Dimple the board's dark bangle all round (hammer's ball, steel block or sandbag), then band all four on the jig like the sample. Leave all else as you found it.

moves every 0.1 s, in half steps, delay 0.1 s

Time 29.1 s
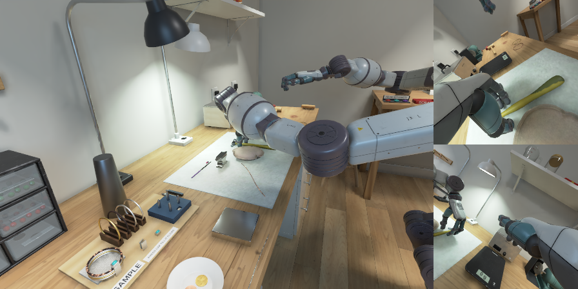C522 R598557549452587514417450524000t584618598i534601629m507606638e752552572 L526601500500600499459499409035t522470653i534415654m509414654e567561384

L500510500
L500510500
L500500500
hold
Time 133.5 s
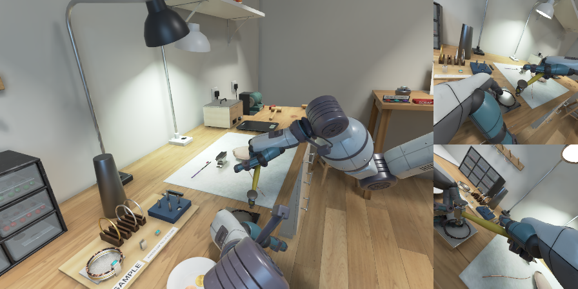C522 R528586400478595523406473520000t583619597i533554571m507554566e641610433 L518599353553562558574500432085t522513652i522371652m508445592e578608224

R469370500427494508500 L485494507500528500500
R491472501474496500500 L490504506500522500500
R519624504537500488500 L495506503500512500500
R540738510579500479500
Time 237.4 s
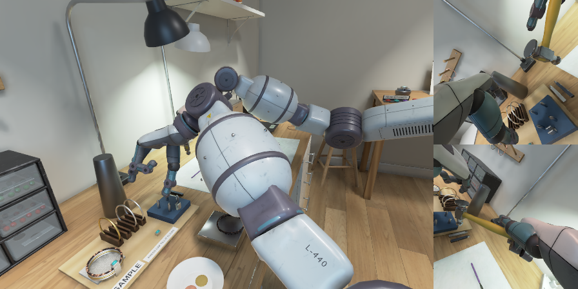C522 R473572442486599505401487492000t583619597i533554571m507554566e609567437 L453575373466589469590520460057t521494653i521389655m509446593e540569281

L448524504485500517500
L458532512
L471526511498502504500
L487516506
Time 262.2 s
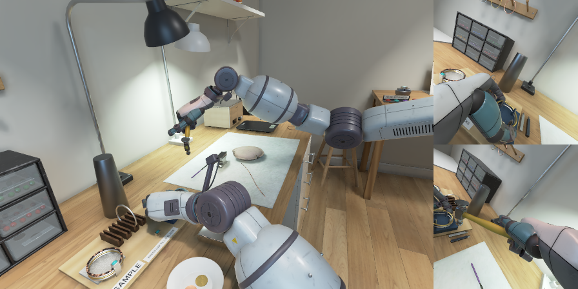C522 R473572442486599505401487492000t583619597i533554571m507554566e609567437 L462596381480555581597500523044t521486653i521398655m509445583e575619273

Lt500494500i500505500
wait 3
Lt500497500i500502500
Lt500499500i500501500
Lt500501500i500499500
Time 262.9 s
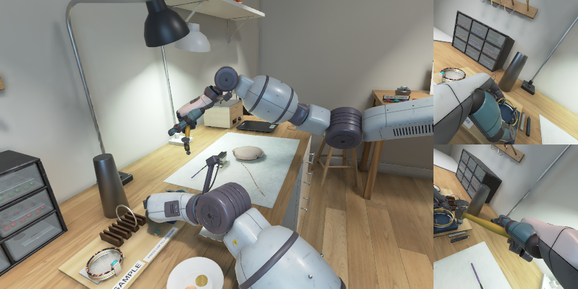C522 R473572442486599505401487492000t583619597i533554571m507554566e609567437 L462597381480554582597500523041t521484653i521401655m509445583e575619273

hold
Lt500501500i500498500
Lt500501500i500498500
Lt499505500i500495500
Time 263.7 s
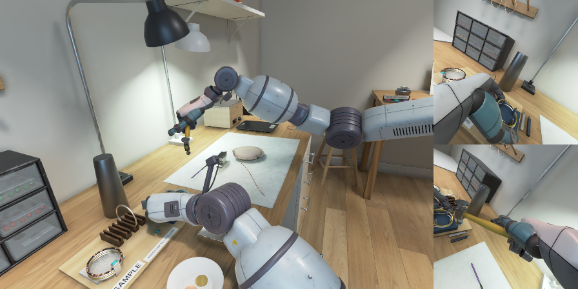C522 R473572442486599505401487492000t583619597i533554571m507554566e609567437 L462597381480555582597500523057t522495654i521391655m509446588e575619273

Lm500500503
Lt500497500m500500503
Lt501495501m500500503
Lm500500504
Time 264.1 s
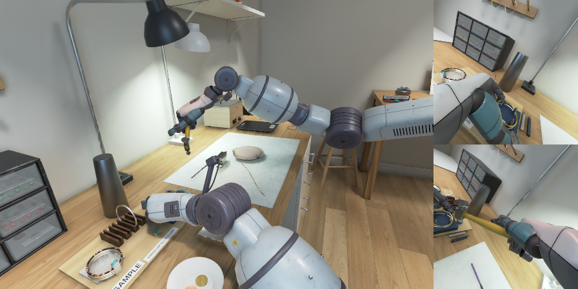C522 R473572442486599505401487492000t583619597i533554571m507554566e609567437 L462597380480555581597500523062t521500653i521390655m509446591e575619273

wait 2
Lt500499500m499499502
hold
L501500502
L504498495
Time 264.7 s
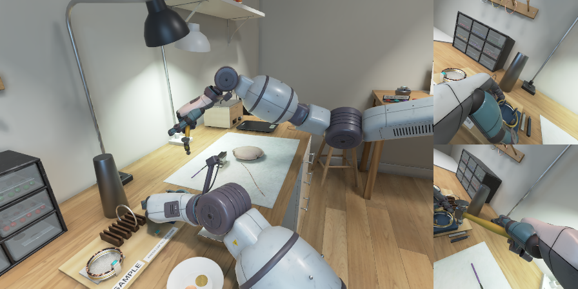C522 R473572442486599505401487492000t583619597i533554571m507554566e609567437 L462597380480555581597500523056t522494654i521390655m508446593e575619273

L505490492e494496487
L503480493
L501478497m501500499
Lm501500498
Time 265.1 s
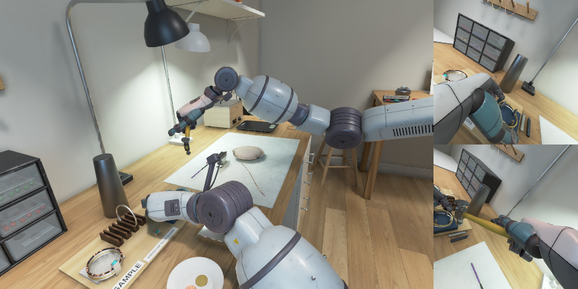C522 R473572442487599505401487492000t583619597i533554571m507554566e609567437 L463594379480554581597500523056t522494654i521390655m508445595e575618271

hold
hold
hold
L500482500
L500466500497500499500
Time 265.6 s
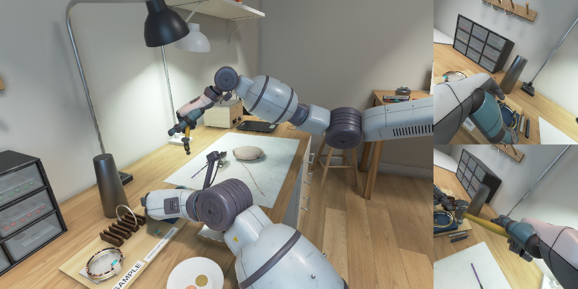C522 R473572442486599505401487492000t583619597i533554571m507554566e609567437 L463593379480555581597500523056t522494654i521390655m509445593e574618271

L506456498492502491500
L512464497485504484500
L516468495479504478500
L517478494475504475500
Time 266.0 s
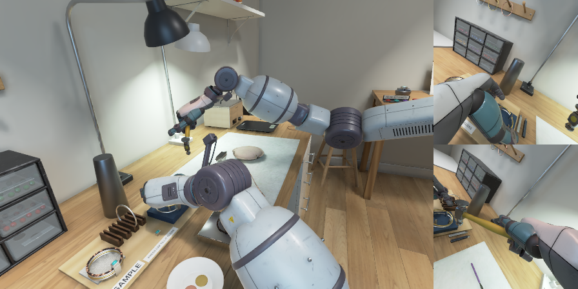C522 R473572442486599505401487492000t583619597i533554571m507554566e609567437 L464587379484559579597496522056t522494654i521390655m509445593e569614272

L517480494476506473500
L517482494476506473500
L516480495474506474500
L516482495474506474500e454440522
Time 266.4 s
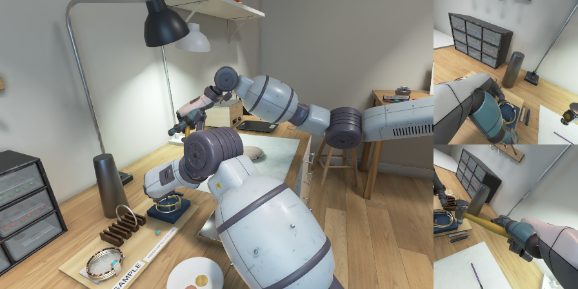C522 R473572442486599505401487492000t583619597i533554571m507554566e609567437 L468583377498573569596483521056t522494654i521390655m509445593e560604276

L516480495474506474500
L515488493477506474500
L511506495484504482500
L506528498492502491500
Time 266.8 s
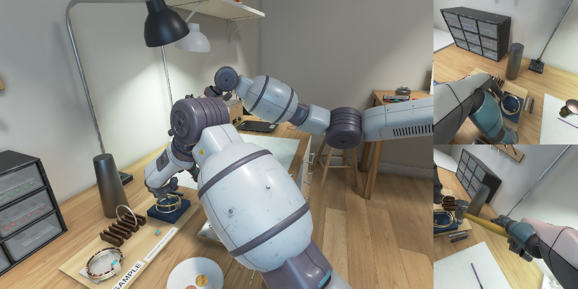C522 R473572442486599505401487492000t583619597i533554571m507554566e609567437 L472580375516583554592468522056t522494654i521390655m509445593e552593280

L502528499496500498500
hold
hold
hold
hold
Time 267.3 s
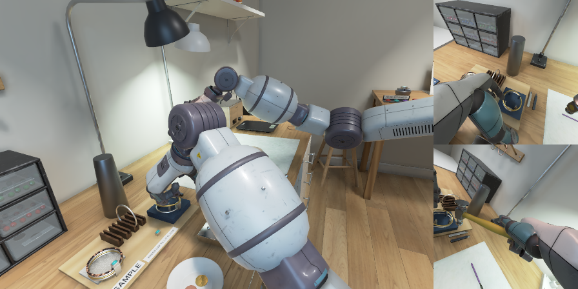C522 R473572442486599505401487492000t583619597i533554571m507554566e609567437 L473584375518584552592467522056t522494654i521390655m509445593e552593281

L500502500
L500506500
L500510500
L500510500
L500510500
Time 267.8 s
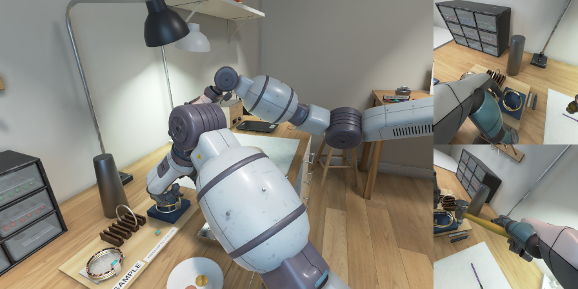C522 R473572442486599505401487492000t583619597i532554571m507554566e609567437 L473585375518584552592467522056t522494654i521390655m509445593e553593281

L500510500
L501512502
L503512501
L502510499
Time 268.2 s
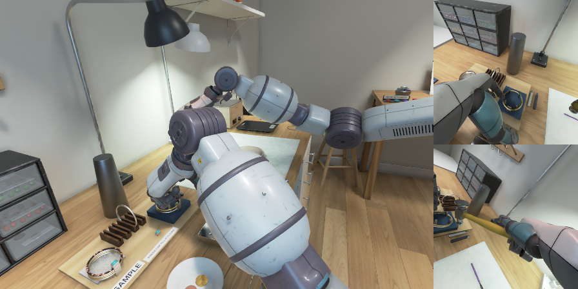C522 R473572442486599505401487492000t583619597i533554571m507554566e609567437 L473588375518584552592467522056t522494654i521390655m509445593e553594281

L500508500
L500508500
L500508500
L500506500
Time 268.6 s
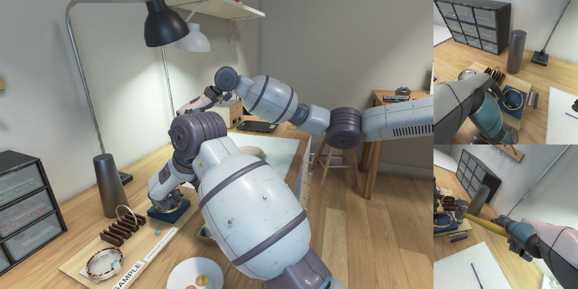C522 R473572442486599505401487492000t583619597i533554571m507554566e609567437 L473590375518584552592467522056t522494654i521390655m509445593e554596280

hold
hold
L500486500
L500468500
L500454500
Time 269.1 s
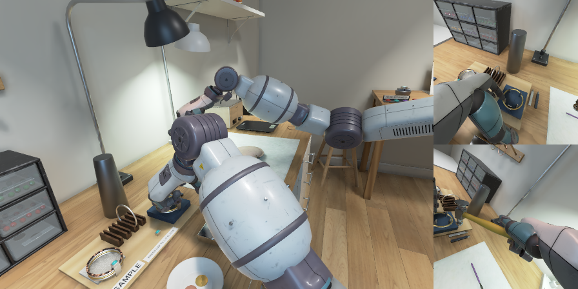C522 R473572442486599505401487492000t583619597i532554571m507554566e609567437 L473590375518584552592467522056t522494654i522390655m509445593e554596280

L503458501499502498500
L500472500
L500488500
hold
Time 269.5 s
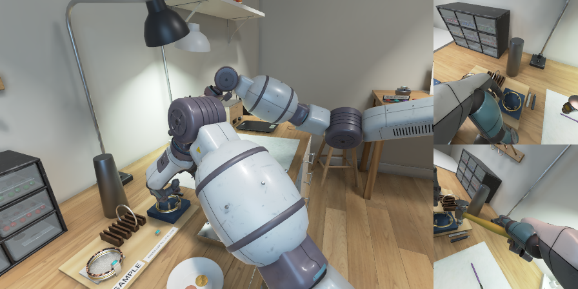C522 R473572442486599505401487492000t583619597i533554571m507554566e609567437 L473582375519584551592466522056t522494654i521390655m509445593e552592282

hold
hold
L500472500e490482499
L494450499495502503500
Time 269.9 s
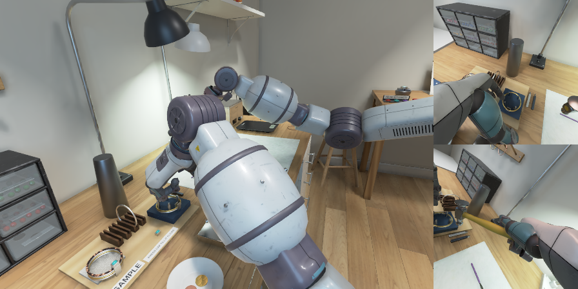C522 R473572442486599505401487492000t583619597i533554571m507554566e609567437 L473581375519584551592466522056t522494654i521390655m509445593e552591282

L485450495486508511500
L478476495476516515500
L472490494471520518500
L471494495470520519500
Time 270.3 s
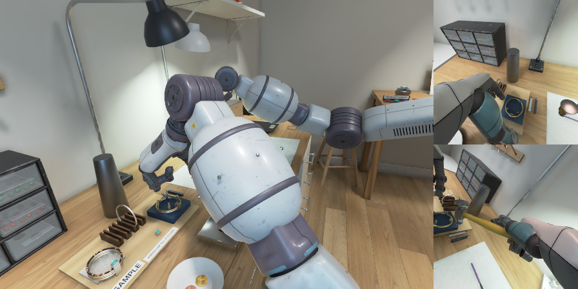C522 R473572442486599505401487492000t583619597i533554571m507554566e609567437 L470574374516590540595475518056t522494654i521390655m509445593e547584282

L472496494471518521500
L472496494471518521500
L474498493471520521500
L473496495469520522500
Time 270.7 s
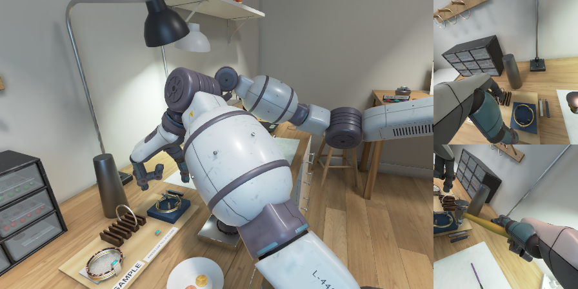C522 R473572442486599505401487492000t583619597i533554571m507554566e609567437 L464574372506598519599492509056t522494654i521390655m509445593e543576282

L472500494469520522500
L473496495471520521500
L474500493471518521500
L474498493471518521500e490476485
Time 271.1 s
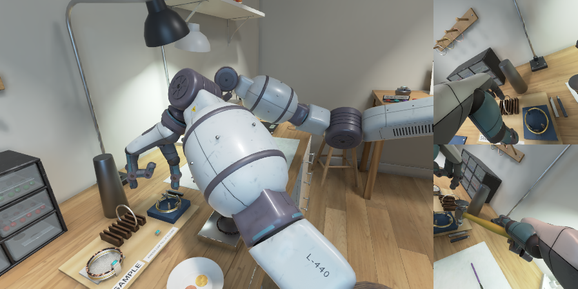C522 R473572442486599505401487492000t583619597i533554571m507554566e609567437 L458574370495600500600505496056t522494654i521390655m509445593e541571281

L476500492471520521500
L474500493471520521500
L474500493471520521500
L474502493470520519500
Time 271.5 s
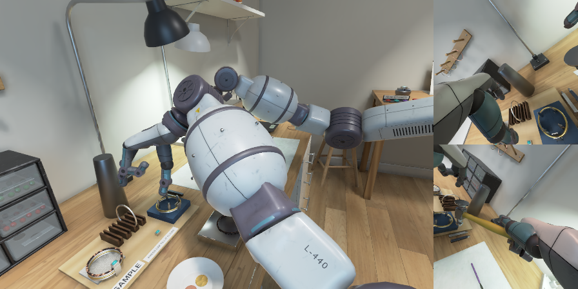C522 R473572442487599505401487492000t583619597i533554571m507554566e609567437 L452573368479596481597517481056t522494654i521390655m509445593e539566278

L474502493470520519500
L472504494472518520500
L467516500477516517500
L461530506482512513500
